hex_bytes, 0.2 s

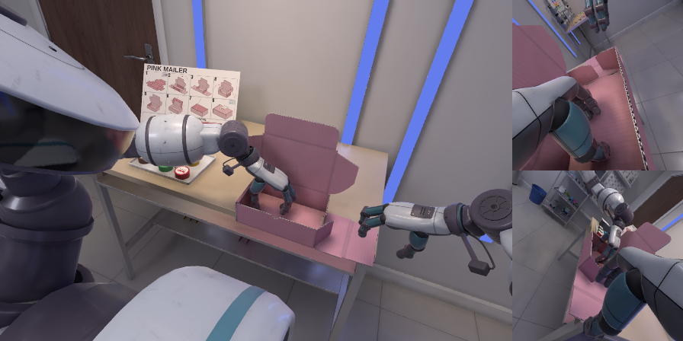R 333 547 490, -8 95 29, -82 -22 53, 76, tips 21 10 153, 30 106 155, 5 106 154. L 68 622 684, 0 100 2, -99 0 10, 58, tips 21 -19 153, 30 -98 154, 5 -97 155. Base. Camera 1445, 2 58 82, 100 -4 0

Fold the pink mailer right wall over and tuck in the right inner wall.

6BAA097B295A7257A95AD800800800800800800800800800800800800800800800814800800800800800800800800800800800800
